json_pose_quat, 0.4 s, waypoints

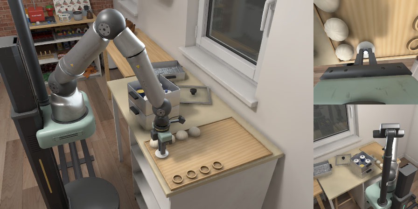R 381 -277 37, 0 0 -100, 0 -100 0, 15. Base. Camera 52 -1066 837, 30 78 -55, 93 -37 -1
{"arm": {"position": [0.381, -0.277, 0.037], "rotation": [0.001, 1.000, 0.000, 0.001], "gripper": 0.015}, "base": [0.000, 0.000, 0.000]}

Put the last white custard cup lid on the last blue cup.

{"arm": {"position": [0.382, -0.249, 0.163], "gripper": 0.010}}
